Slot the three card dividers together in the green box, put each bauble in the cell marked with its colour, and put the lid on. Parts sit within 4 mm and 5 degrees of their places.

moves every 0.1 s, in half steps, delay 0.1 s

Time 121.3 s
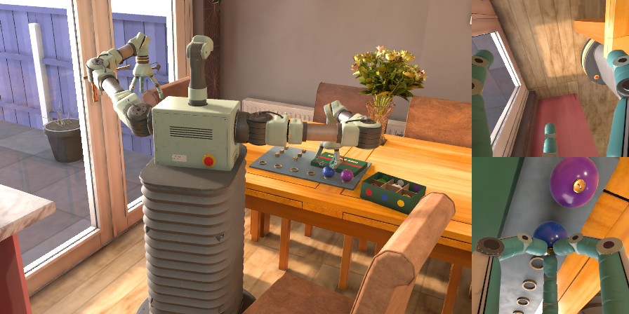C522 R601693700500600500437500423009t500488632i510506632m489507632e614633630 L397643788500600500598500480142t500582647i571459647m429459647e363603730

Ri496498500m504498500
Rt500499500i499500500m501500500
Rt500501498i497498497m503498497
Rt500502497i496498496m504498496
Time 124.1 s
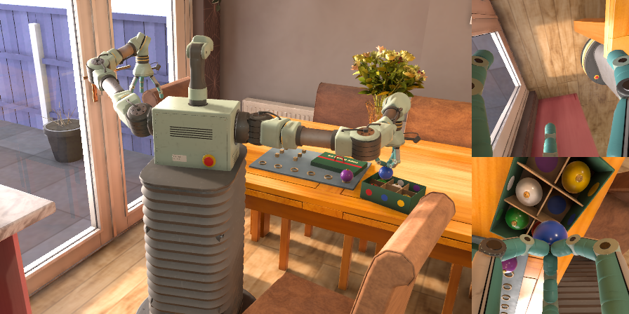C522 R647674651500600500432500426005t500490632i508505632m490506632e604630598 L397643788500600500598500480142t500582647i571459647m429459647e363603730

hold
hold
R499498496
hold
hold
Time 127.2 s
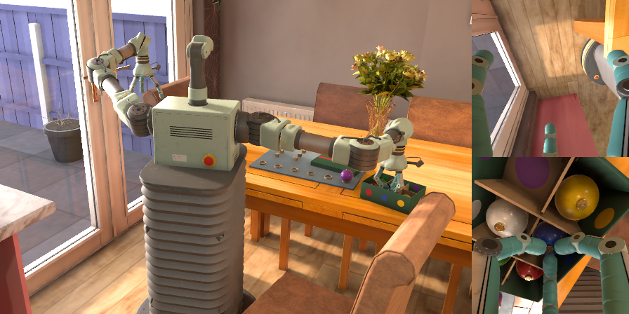C522 R649694649500600500432500427013t500486632i513507632m488507632e603638596 L397643788500600500598500480142t500582647i571459647m429459647e363603730

R496448501t500497500i502501500m497502500
R488418513500504500500
R475404529500508500500
R456418556500516500500i501501500e518480529
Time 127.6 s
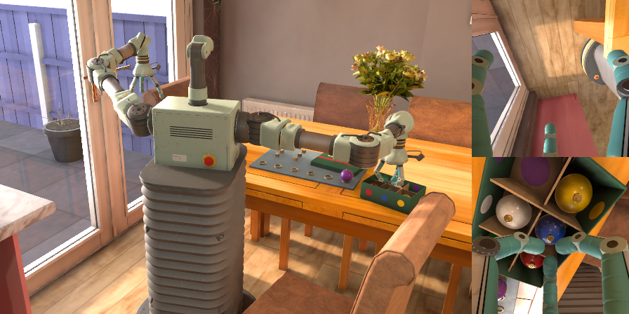C522 R648686650500600500431500427017t500483632i514508632m486508632e603635596 L397643788500600500598500480142t500582647i571459647m429459647e363603730

R438444580500526500500e522496540
R424472599500532500500e527506552
R419488606500534500500e528510560 Le502502502
R416496609500534500500e528508568
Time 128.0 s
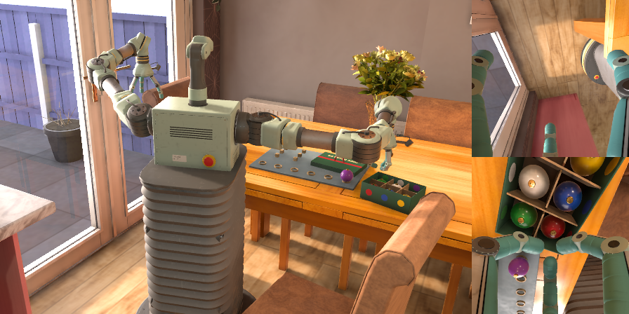C522 R637677665500600500421500439018t500483632i515509632m485509632e607633603 L397643788500600500598500480142t500582647i571459647m429459647e363603730

R416500609500534500500e527504574
R417514606500534500500e525502577
R424526599502534502500
R436536580502530502500
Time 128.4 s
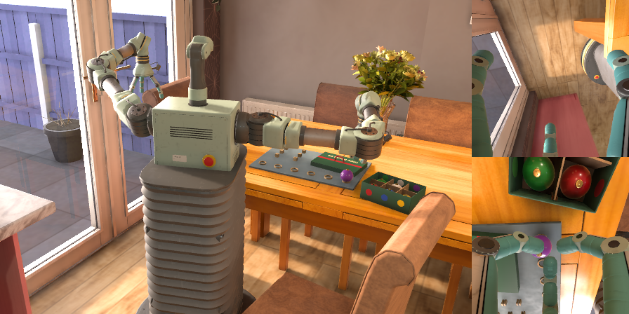C522 R624679683501600499411500455018t500483632i515509632m485509632e611634615 L397643788500600500598500480142t500582647i571459647m429459647e363603730

R452534558502524502500
R470524534
hold
hold
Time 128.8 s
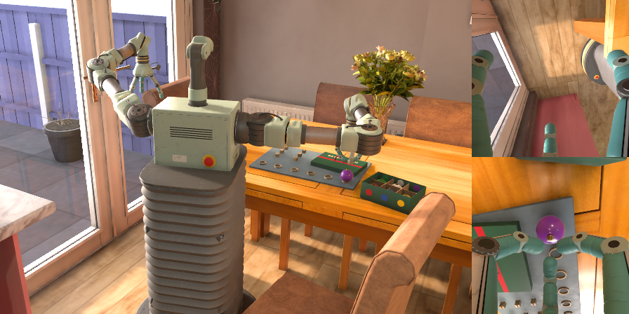C522 R618684690500600500407500464018t500483632i515509632m485509632e613634621 L397643788500600500598500480142t500582647i571459647m429459647e363603730

hold
hold
R500512500
R498526500
R498536498
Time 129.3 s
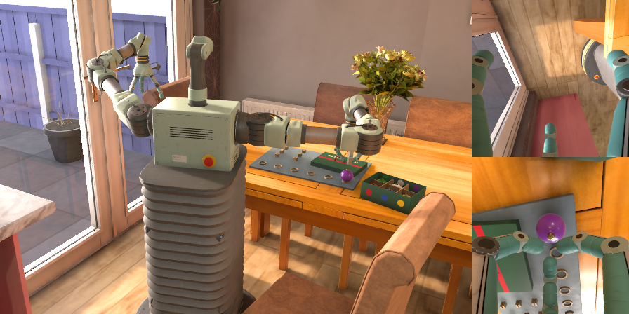C522 R618685691500600500406500465018t500483632i515509632m485509632e613634621 L397643788500600500598500480142t500582647i571459647m429459647e363603730

R498538498
R497532496
R500526498
R500514498
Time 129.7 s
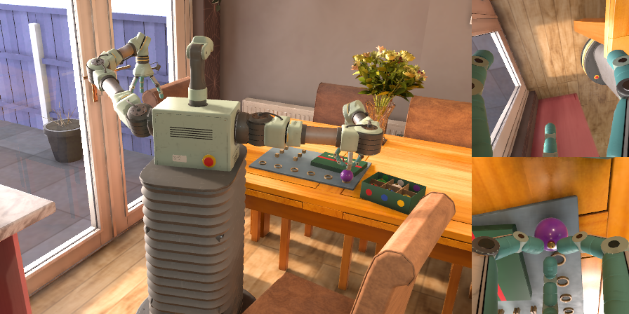C522 R618692691500600500406500465018t500483632i515509632m485509632e612634620 L397643788500600500598500480142t500582647i571459647m429459647e363603730

hold
R498500498
Rt500504500i497498500m503498500
Rt500505500i496498500m504498500
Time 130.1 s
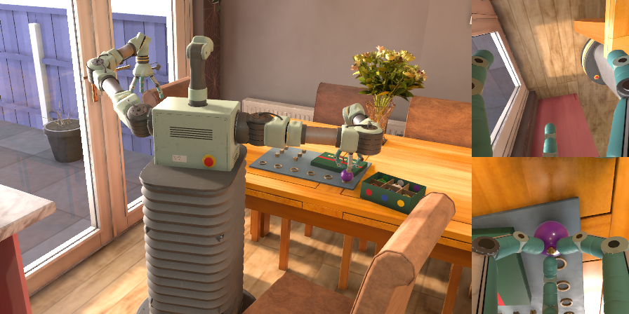C522 R618693691500600500406500465018t500483632i515509632m485509632e612634620 L397643788500600500598500480142t500582647i571459647m429459647e363603730

Ri496498500
Rt500504500i496498500m504498500
Rt500504500i496498500m504498500
Rt500504500i496497500m504498500
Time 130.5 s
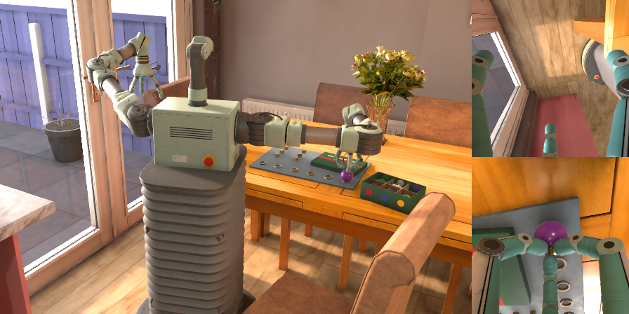C522 R618693691500600500406500465008t500488632i510506632m489506632e612634620 L397643788500600500598500480142t500582647i571459647m429459647e363603730

Rt500499500i498499500m499500500
Rt500501499i498498498m502499498
Rt500503497i496498496m505497496
Rt500503498i497498497m504498497
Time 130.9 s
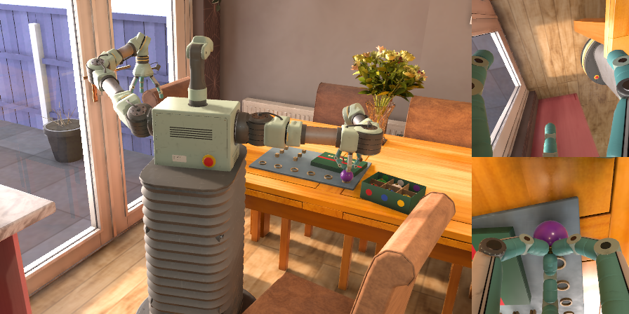C522 R618693691500600500406500465006t500489632i509505632m490506632e612634620 L397643788500600500598500480142t500582647i571459647m429459647e363603730

Rt500502499i497499499m503499499
hold
Ri497499498
Rt500502499i497498498m504498498
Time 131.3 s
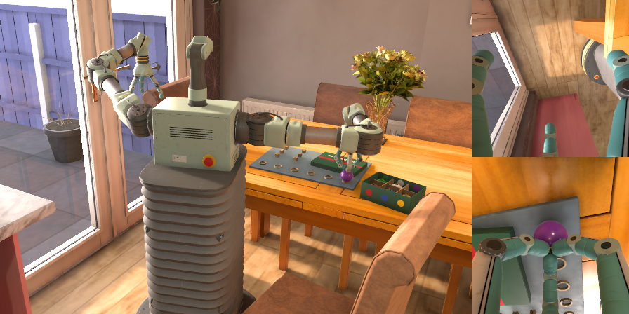C522 R618693691500600500406500465006t500490632i509505632m490506632e612634620 L397643788500600500598500480142t500582647i571459647m429459647e363603730

Ri496498497
R500490498
R500474498t500503498m504497497
R500446498
R500414498
R510394490500502498500
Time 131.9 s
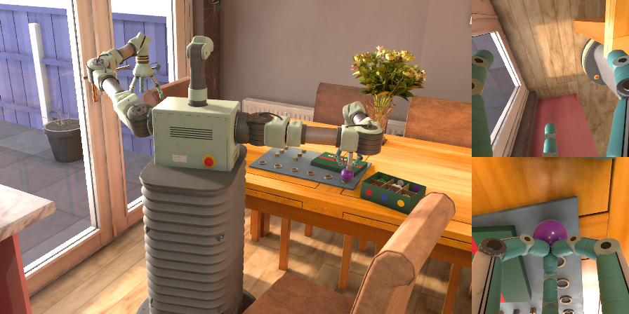C522 R618689691500600500406500465005t500490632i509505632m491505632e612634620 L397643788500600500598500480142t500582647i571459647m429459647e363603730

R528388476500506498500
R554406455500510498500
R579436435500514498500e493502475 Le503500504
R595466422500516498500e493504463
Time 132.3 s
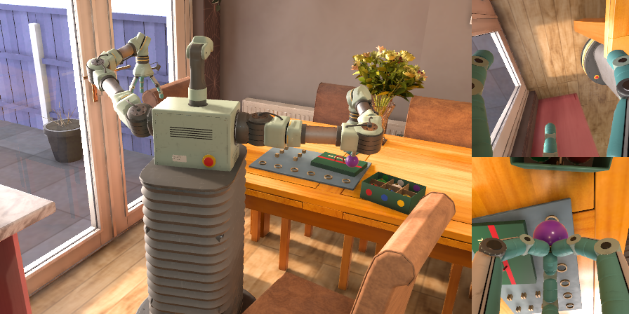C522 R623672687501600500405501468005t500490632i509505632m491505632e612632618 L397643788500600500598500480142t500582647i571459647m429459647e363603730

R604484416501518496500e488496460 Le503500504
R607494413501520496500e486488460
R607496412501520494500e487484468
R607496413501520494500e491482475
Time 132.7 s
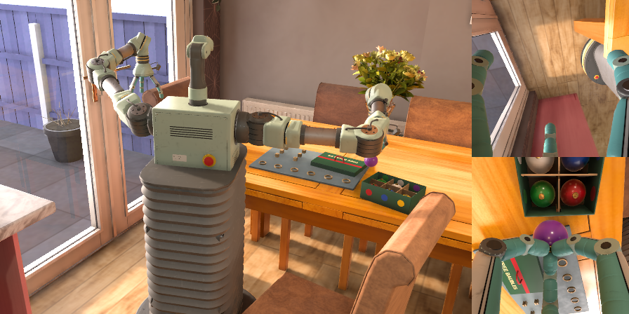C522 R640670674502600501403502478005t500490632i509505632m491505632e610632612 L397643788500600500598500480142t500582647i571459647m429459647e363603730

R607498413499518494500e493484485
R607504413499518494500
R605514414501518494500
R593522424501518494500
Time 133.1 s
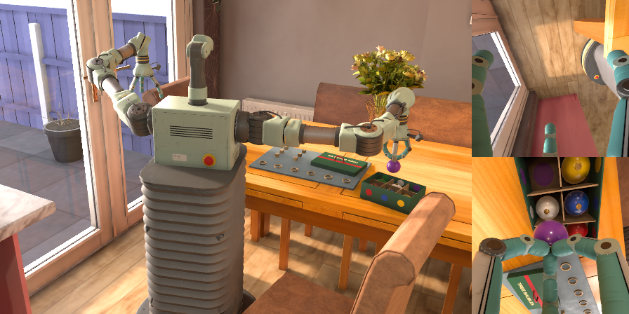C522 R658670660505600500401505488005t500490632i509505632m491505632e609629610 L397643788500600500598500480142t500582647i571459647m429459647e363603730

R573526439501514496500
R549522458499510496500
R526512477
hold
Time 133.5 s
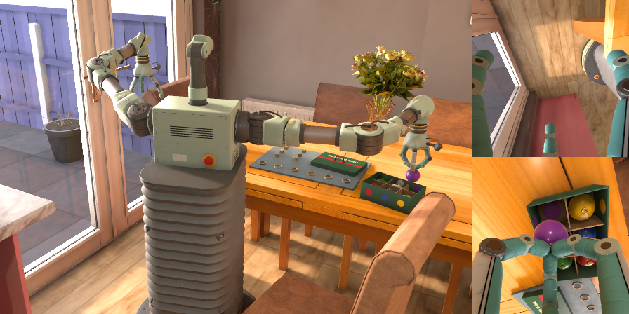C522 R670675651506600500400506496005t500490632i509505632m491505632e610630611 L398643788500600500598500480142t500582647i571459647m429459647e363603730

hold
Ri497497498
hold
hold
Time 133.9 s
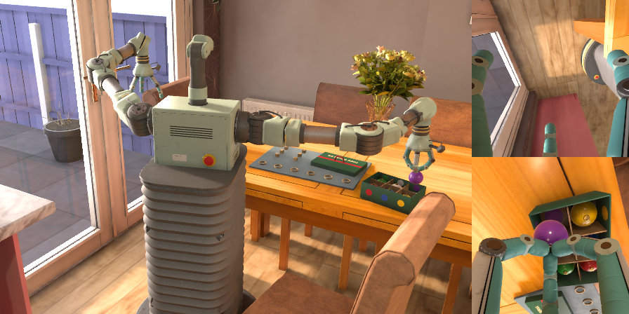C522 R671675650507600500400507496005t500490632i509505632m491505632e610630611 L397643788500600500598500480142t500582647i571459647m429459647e363603730

hold
R496496499
hold
hold
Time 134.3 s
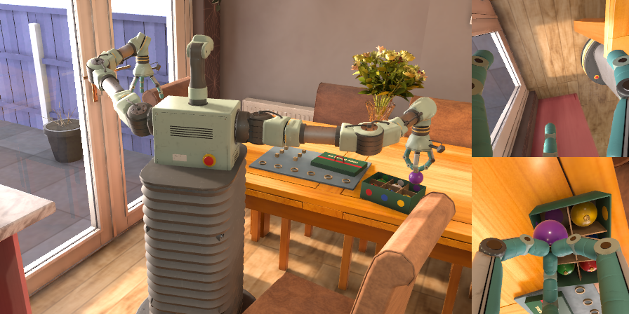C522 R671675650507600500400507496005t500490632i509505632m491505632e610630610 L397643788500600500598500480142t500582647i571459647m429459647e363603730

hold
R496514499500500502500
R493534497
R495556497500502502500
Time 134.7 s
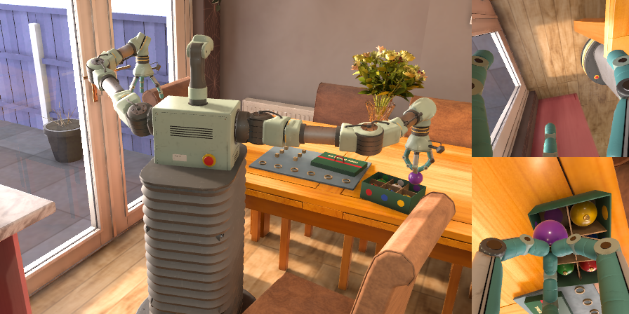C522 R670677650507600500400507496005t500490632i509505632m491505632e609630610 L397643788500600500598500480142t500582647i571459647m429459647e363603730

R495568497
R498568498
R498562498e498522500
R498548498
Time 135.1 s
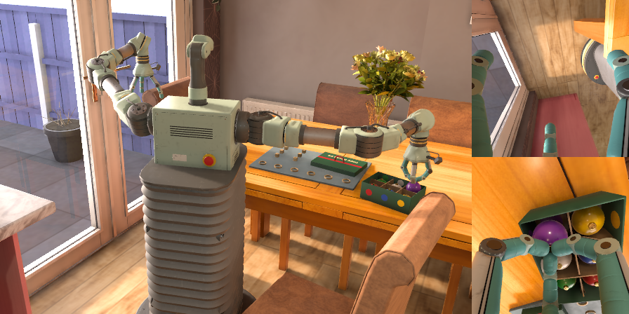C522 R670689650506600500400506497005t500490632i509505632m491505632e609633609 L397643788500600500598500480142t500582647i571459647m429459647e363603730

R498534498t500502498i498498498m502498498
R498518498t500501499i499499499m501499499
Rt500499500i501500500m499500500
Rt500498500i502501500m498501500
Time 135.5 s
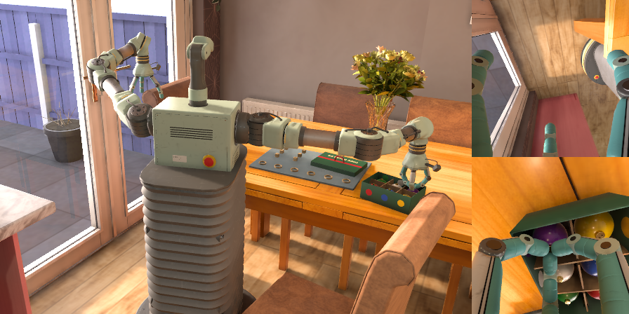C522 R670693650506600500400506497005t500489632i509505632m491505632e609634609 L397643788500600500598500480142t500582647i571459647m429459647e363603730

Rt500497500i503502500m497502500
Rt500497500
hold
hold
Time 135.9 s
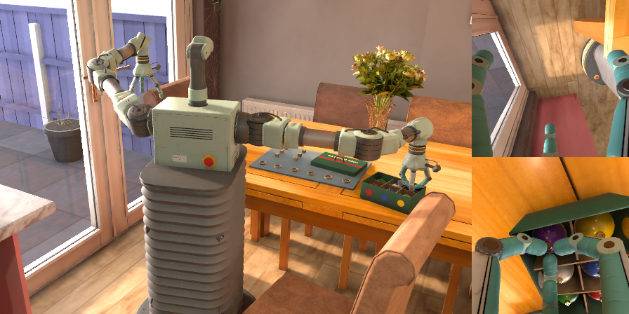C522 R670694650506600500400506497011t500486632i512507632m488507632e609634609 L397643788500600500598500480142t500582647i571459647m429459647e363603730

hold
hold
hold
R498472498
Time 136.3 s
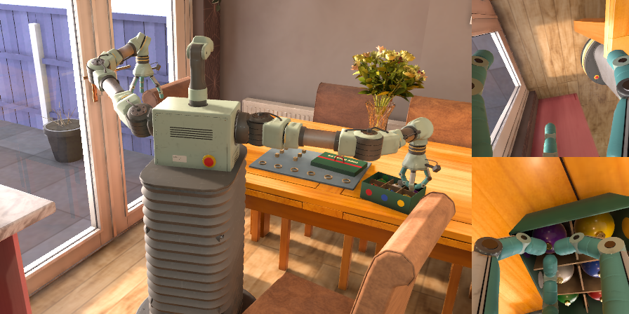C522 R670694650506600500400506497012t500486632i512507632m488507632e609634609 L397643788500600500598500480142t500582647i571459647m429459647e363603730

R496446501t500496500i504503500m496502500
R489418514500496500500t500493500i506504500m494504500
R476404533500490500500
R458420563500480502500m497502501
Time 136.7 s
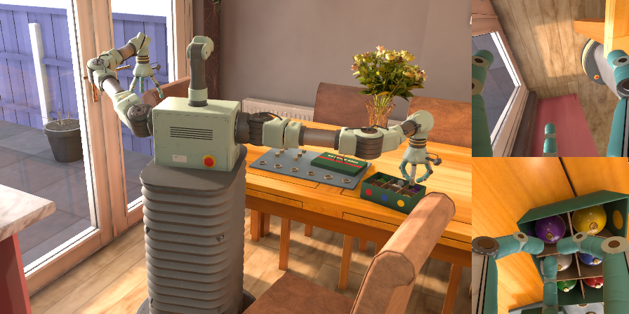C522 R669683652506600500400506495023t500480632i517510632m483510632e609632610 L397643788500600500598500480142t500582647i571459647m429459647e363603730

R440448587500472502500
R429474606498466502500
R425490613498464502500
R423494615498464502500
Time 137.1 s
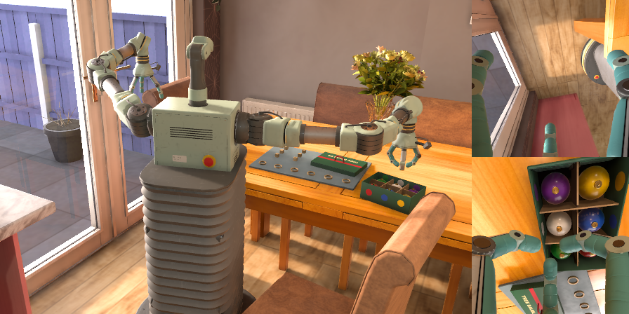C522 R659677668505600501403505478026t500479632i518511632m482510633e611630614 L397643788500600500598500480142t500582647i571459647m429459647e363603730

R421498616498464502500
R421496616500464502500
R421496616500464502500
R421496614498464502500
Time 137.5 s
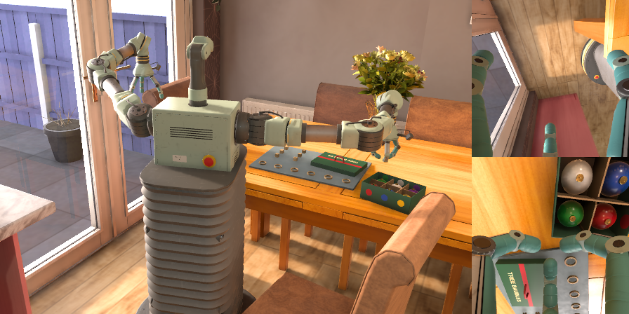C522 R647677686504600501409504459026t500479632i518511632m482510633e613631624 L397643788500600500598500480142t500582647i571459647m429459647e363603730

R421498616498464502500
R421498616498464502500e509500594 Le503500504
R421498616501464504500e507498598
R423498615500464502500
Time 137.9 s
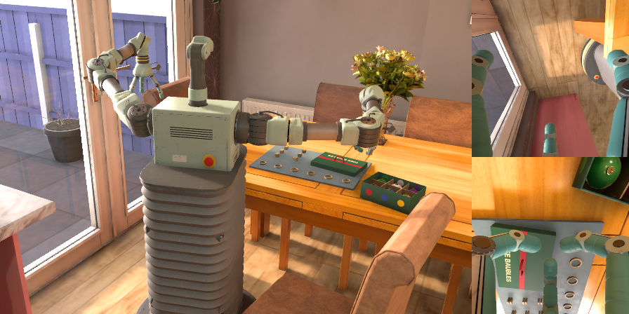C522 R634677705502600500419502442026t500479632i518511632m482510633e615632638 L397643788500600500598500480142t500582647i571459647m429459647e363603730

R423504613500464502500
R426524609498462502500
R432542599498464502500
R446554578498468502500
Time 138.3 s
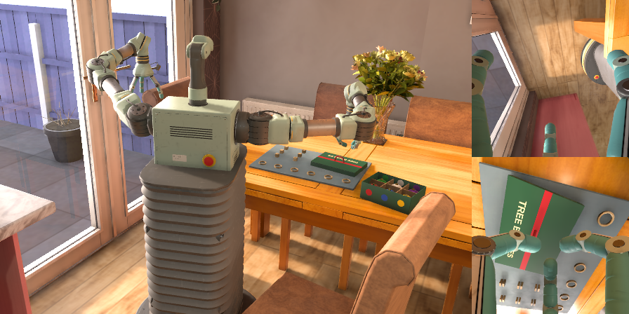C522 R623681723501600500433501426026t500479632i518511632m482510633e614632654 L397643788500600500598500480142t500582647i571459647m429459647e363603730

R462550554500476502500
R477534529
hold
R495504503
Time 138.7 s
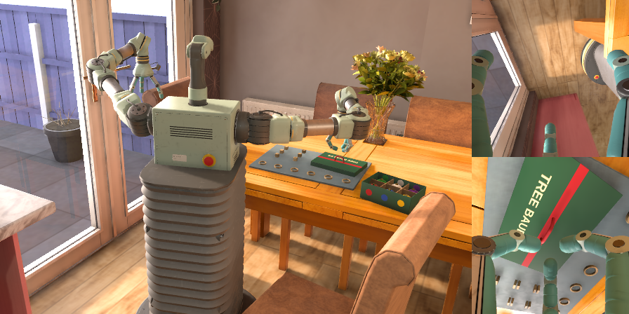C522 R618687731500600500441500420026t500479632i518511632m482510633e613635660 L397643788500600500598500480142t500582647i571459647m429459647e363603730

hold
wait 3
R500498498500498500500
hold
R501498496
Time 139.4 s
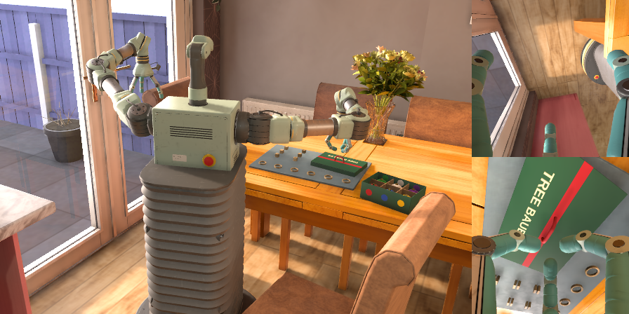C522 R618688731500600500441500419026t500479632i518511632m482510633e613635660 L397643788500600500598500480142t500582647i571459647m429459647e363603730

R499496496500500500500
hold
hold
hold
R498512500
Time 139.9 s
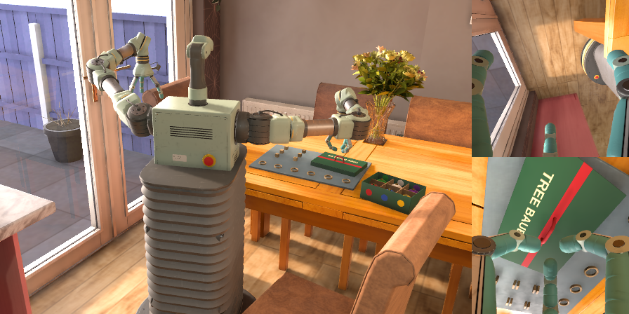C522 R618688731500600500441500419026t500479632i518511632m482510633e613635660 L397643788500600500598500480142t500582647i571459647m429459647e363603730

R498526500
R498536500
R500538498
R500532498
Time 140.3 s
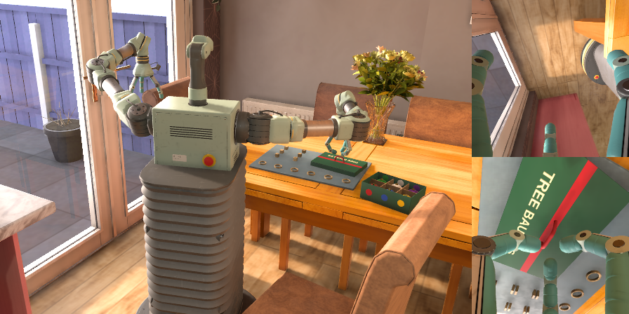C522 R618693731500600500441500419026t500479632i518511632m482510633e613637660 L397643788500600500598500480142t500582647i571459647m429459647e363603730

R497526496
R498514498
R498506498
hold
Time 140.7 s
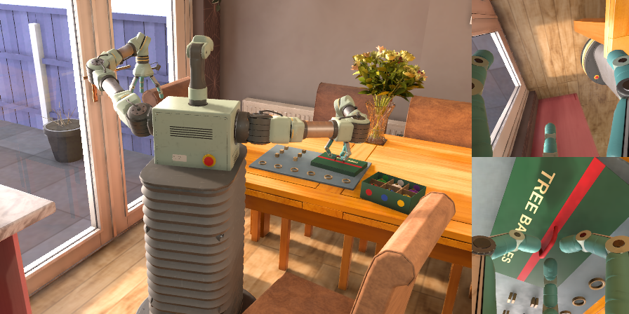C522 R618696731500600500441500419026t500479632i518511632m482510633e613638660 L397643788500600500598500480142t500582647i571459647m429459647e363603730

Rt500504500i497498500m504498499
Rt500505500i496498500m505497499
Ri496498500m504497500
Rt500504500i496497500m504498500
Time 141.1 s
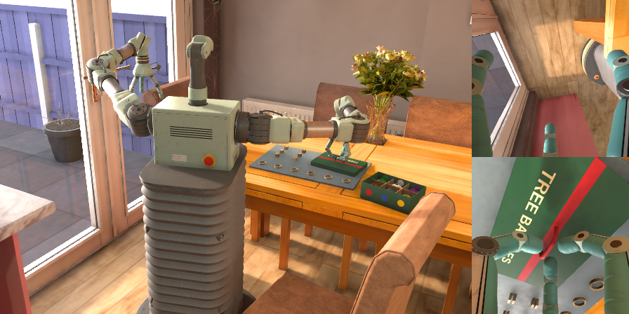C522 R618697731500600500441500419018t500483632i515509632m486508632e613638660 L397643788500600500598500480142t500582647i571459647m429459647e363603730

Rt500503500i496497500m504498500
Rt500503500i496497500m504498500
Rt500504500i496498500m504498500
Rt500504500i496498500m504497500
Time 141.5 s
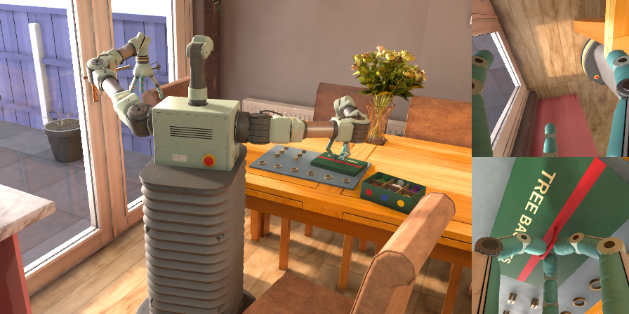C522 R618697731500600500441500419009t500487632i511506633m490506633e613638660 L397643788500600500598500480142t500582647i571459647m429459647e363603730

Rt500499500i499500500m504497500
Ri501500500m505497500
Rm505497499
Rt500503499i497498498m503498497
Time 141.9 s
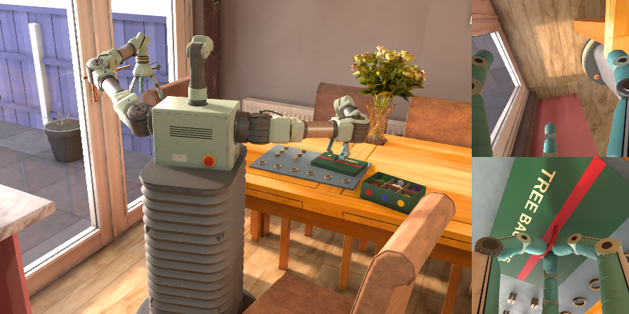C522 R618696731500600500441500419007t500485633i511506633m493504634e613638660 L397643788500600500598500480142t500582647i571459647m429459647e363603730

Rt500507496i491495494m506496493
Rt500511494i487493491m510494490
Ri489493491m510493490
Ri490494492
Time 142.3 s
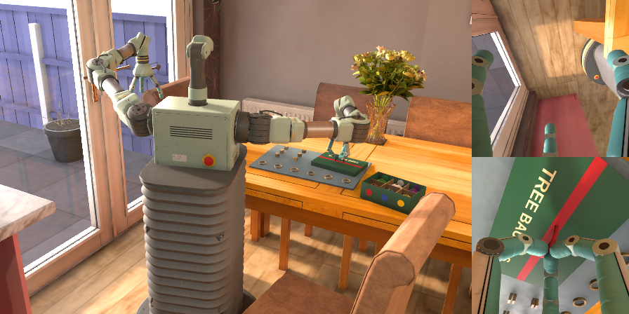C522 R618696731500600500441500419002t500488632i507505631m495504631e613638660 L397643788500600500598500480142t500582647i571459647m429459647e363603730

Rt500507496i492495494m508494493
Rt500504498i496497497m505496496
Rt500503499i498498499m502497498
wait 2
R500480498
R500460498
R499424496
R502396489
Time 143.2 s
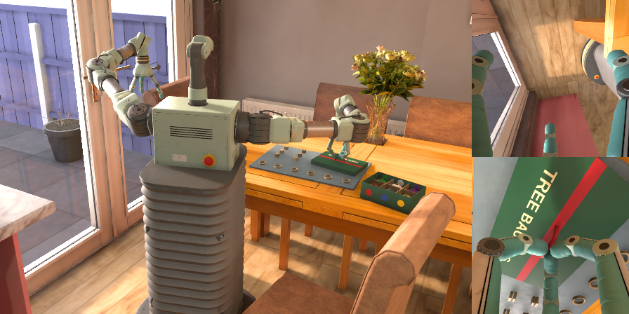C522 R618693731500600500441500419003t500488632i507505631m494504632e613637660 L397643788500600500598500480142t500582647i571459647m429459647e363603730

R513386465500502500500
R526394436
R540426404500504500500
R552458384500506500500
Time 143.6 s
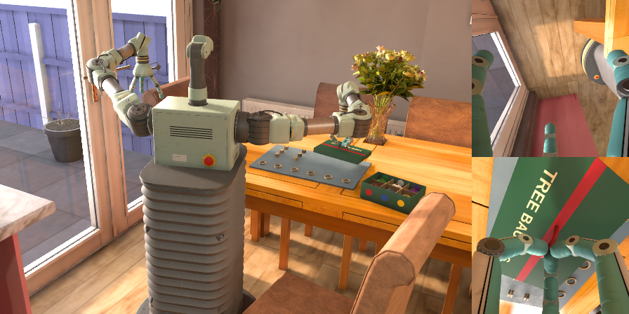C522 R621676725500600500441500420003t500488632i507505631m494504632e614630654 L397643788500600500598500480142t500582647i571459647m429459647e363603730

R558482370500506500500
R559494366500506500500
R559496366500506500500
R559498366498506500500
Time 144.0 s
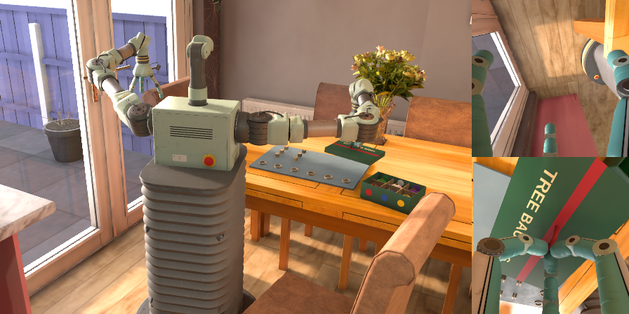C522 R630673705500600500438500422003t500488632i507505631m494504632e615631635 L397643788500600500598500480142t500582647i571459647m429459647e363603730

R559496366
R559496366498506500500
R559496366500506500500
R559498366500506500500e479504416
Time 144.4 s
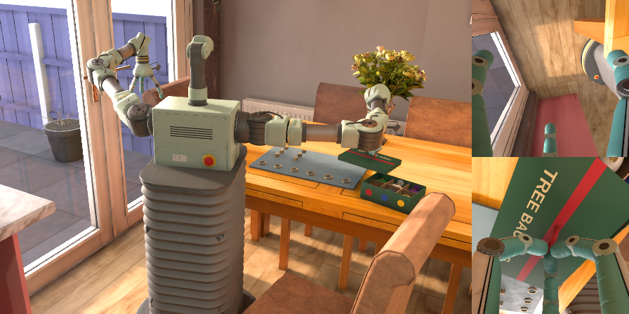C522 R640673683500600500436500424003t500488632i507505631m494504632e612631619 L397643788500600500598500480142t500582647i571459647m429459647e363603730

R559508366500506500500e479508423
R556518373
R546526393500504500500
R535528418
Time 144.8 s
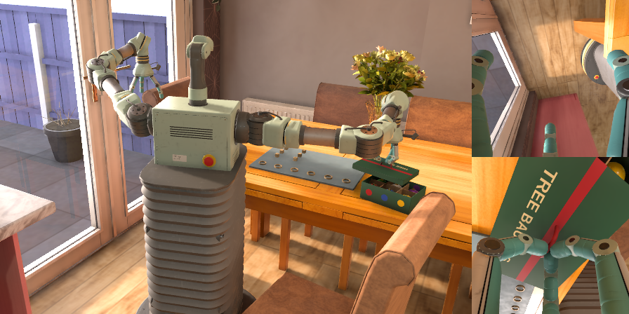C522 R650675663499600500433500425003t500488632i507505631m494504632e608632607 L397643788500600500598500480142t500582647i571459647m429459647e363603730

R519520449
R509508474500502498500
hold
hold
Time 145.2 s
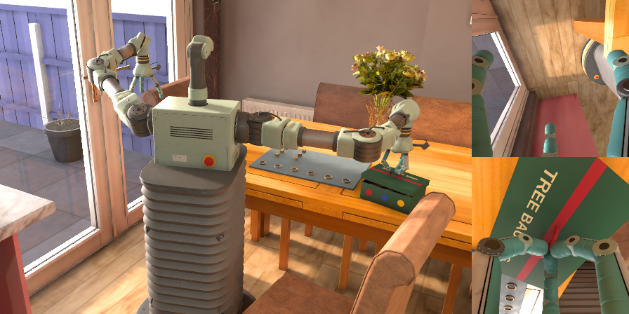C522 R653679654499600500432500426003t500488632i507505631m494504632e607633603 L397643788500600500598500480142t500582647i571459647m429459647e363603730

hold
R494504501499498496500
R492512502499496494500
R492522502
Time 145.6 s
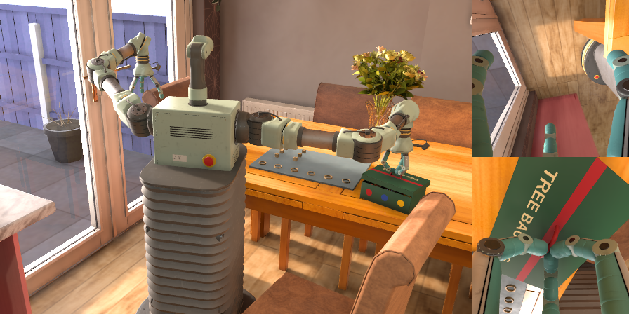C522 R653680654501600500433501426003t500488632i507505631m494504632e606633603 L397643788500600500598500480142t500582647i571459647m429459647e363603730

R494528501
R496530499
R498526498
R498516498
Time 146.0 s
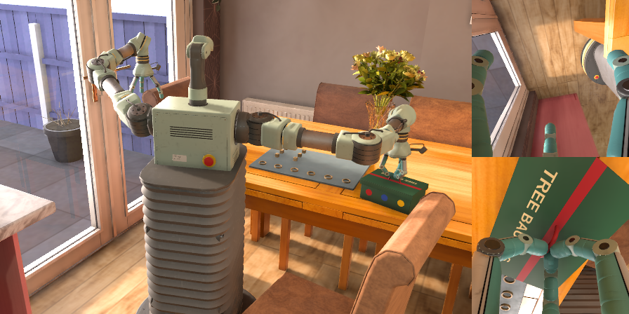C522 R653685655502600499433501425003t500488632i507505631m494504632e606635602 L397643788500600500598500480142t500582647i571459647m429459647e363603730

hold
hold
R498500498
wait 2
Rt500502498i499498498m502498498
Rt500498499i503501500m496501499
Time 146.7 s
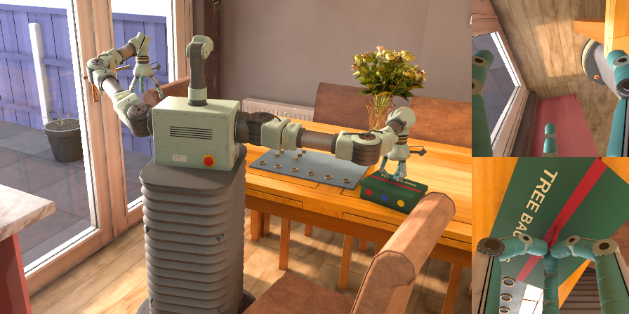C522 R653686655502600499434501425003t500488632i507505631m494504631e606635602 L397643788500600500598500480142t500582647i571459647m429459647e363603730

Rt500494500i509504501m491504501
Rt500493501i510505502m489506501
Rt500493501i509504502m490505502
Rt500497501i504502501m495503501
Rt500499500
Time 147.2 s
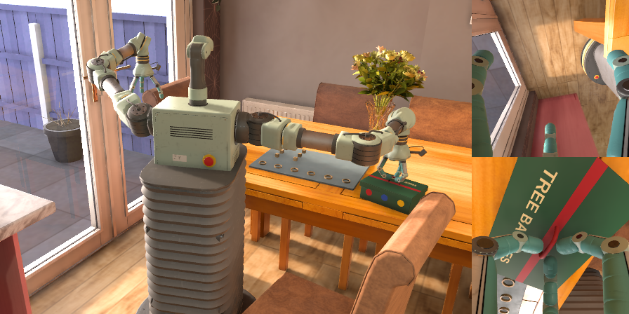C522 R653686655502600499434501425023t500480633i516509633m484510632e606635602 L397643788500600500598500480142t500582647i571459647m429459647e363603730

hold
R498488498
R498474498e504500507
R496458499t500492500i507504500m493504500
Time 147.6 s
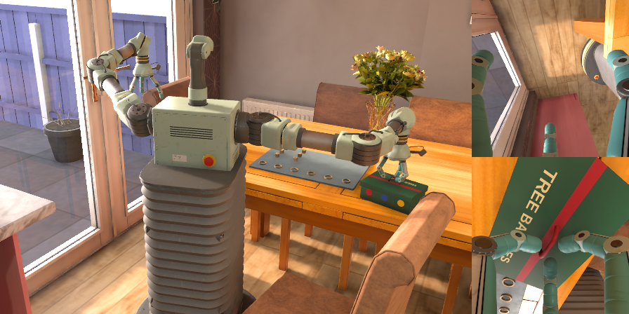C522 R653685655502600499433501425024t500480633i517510633m483510633e606635602 L397643788500600500598500480142t500582647i571459647m429459647e363603730

R492446500t500487501i512507501m489506501
R483432497
R471414496i507504501m493504501
R460398494e492444489
